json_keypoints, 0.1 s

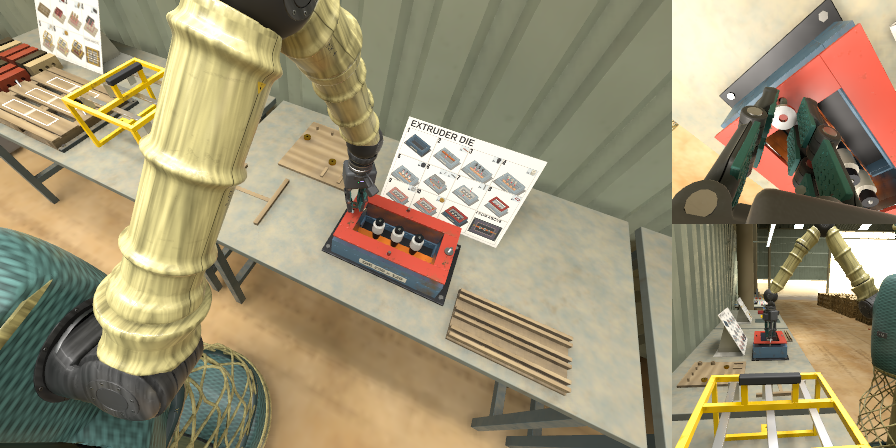R 609 -470 154, 0 0 -100, 34 -94 0, 21. Base. Camera 28 -498 863, 57 8 -82, 21 -98 5
{"arm": {"points": [609.5, -469.1, 274.1, 602.5, -450.2, 154.1, 616.4, -489.0, 154.2]}, "base": [0.0, 0.0, 0.000]}

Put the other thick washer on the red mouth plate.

{"arm": {"points": [610.0, -468.1, 268.3, 606.6, -459.0, 148.2, 613.5, -478.3, 148.3]}}
